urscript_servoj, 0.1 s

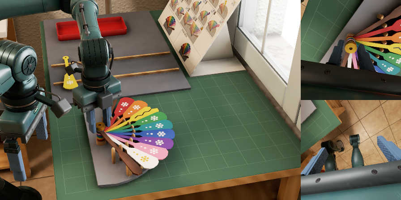R joints 108 45 -88 115 -72 97 -109, 385 -158 196, 0 0 -100, 0 -100 0, 110. L joints 92 32 -94 101 91 -87 -154, 450 104 71, 0 0 -100, 69 72 0, 32. Torso joints 248. Base. Camera 715 -800 808, -12 81 -58, 99 15 0
servoj([1.8826, 0.7834, -1.5439, 2.0059, -1.2648, 1.6972, -1.8956]) # right
rq_move(0) # right
servoj([1.6012, 0.5576, -1.6353, 1.7647, 1.5836, -1.5196, -2.6963]) # left
rq_move(181) # left
set_torso([0.248])
set_base([0.000, 0.000, 0.0000])

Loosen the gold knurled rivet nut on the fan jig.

servoj([1.8907, 0.7817, -1.5463, 2.0023, -1.2580, 1.6986, -1.8973]) # right
servoj([1.6133, 0.5573, -1.6432, 1.7645, 1.5931, -1.5155, -2.7126]) # left
set_torso([0.246])
